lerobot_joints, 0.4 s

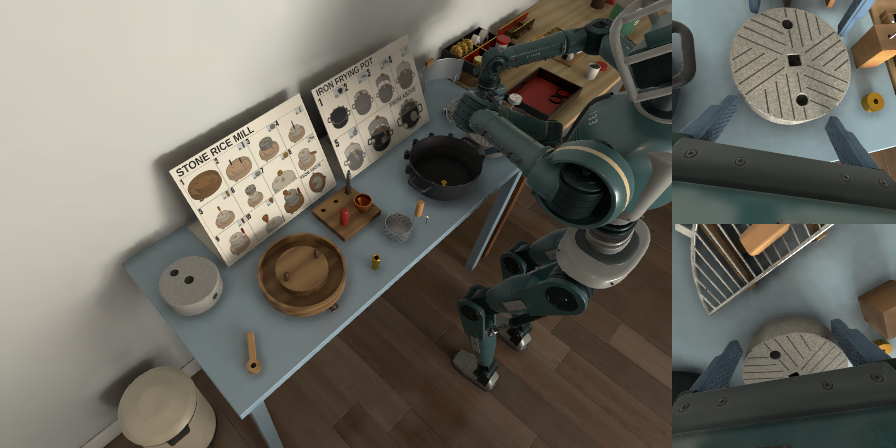R joints 85 39 -101 91 -89 78 -108, 476 -180 50, -9 3 -100, -34 -94 0, 110. L joints 88 -11 -118 109 -141 77 115, 346 -132 43, 59 -23 -77, -36 -93 1, 110. Torso joints 430. Base. Camera -40 1002 1032, 43 -42 -80, -69 -72 1
{"right_j1.pos": 85.2, "right_j2.pos": 38.5, "right_j3.pos": -101.0, "right_j4.pos": 90.6, "right_j5.pos": -88.8, "right_j6.pos": 77.9, "right_j7.pos": -108.5, "right_grip.pos": 100, "left_j1.pos": 88.1, "left_j2.pos": -10.6, "left_j3.pos": -117.8, "left_j4.pos": 108.7, "left_j5.pos": -141.0, "left_j6.pos": 77.1, "left_j7.pos": 115.0, "left_grip.pos": 100, "t1.pos": 430.5, "forward.pos": 0.0, "left.pos": 0.0, "turn_left.pos": 0.0}

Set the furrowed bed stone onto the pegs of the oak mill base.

{"right_j1.pos": 84.5, "right_j2.pos": 38.5, "right_j3.pos": -101.2, "right_j4.pos": 90.4, "right_j5.pos": -89.3, "right_j6.pos": 77.2, "right_j7.pos": -108.6, "right_grip.pos": 100, "left_j1.pos": 87.1, "left_j2.pos": -10.9, "left_j3.pos": -118.6, "left_j4.pos": 107.8, "left_j5.pos": -141.9, "left_j6.pos": 76.7, "left_j7.pos": 115.1, "left_grip.pos": 100, "t1.pos": 430.4, "forward.pos": -0.1, "left.pos": -0.1, "turn_left.pos": 0.0}
